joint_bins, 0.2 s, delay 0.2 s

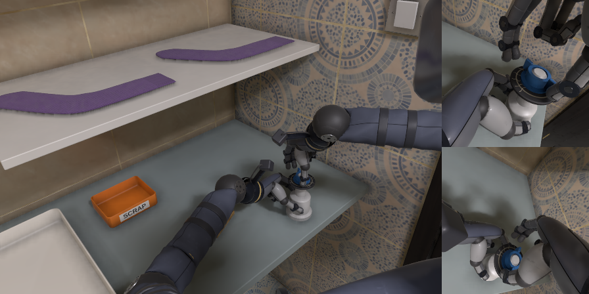R joints 88 18 -93 84 -125 67 -116, 634 -2 133, 1 0 -100, 98 18 1, 60, tips 15 9 124, 24 83 125, 6 84 125, -10 40 66, -22 39 59. L joints 43 20 -45 72 77 -42 22, 632 -11 41, -16 -77 -61, -98 21 -1, 46, tips 16 -11 124, 24 -72 125, 6 -72 125, -10 -42 56, -22 -42 51. Torso joints 621. Base. Camera -72 189 674, 84 0 -54, -4 -100 -5

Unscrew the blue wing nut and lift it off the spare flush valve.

128 128 128 128 128 128 128 154 128 129 129 128 128 128 128 128 128 128 128 128 128 128 128 128 128 128 128 128 128 128 84 128 128 128 128 128 128 128 128 128 128 128 128 128 128 128 128 128 128 128
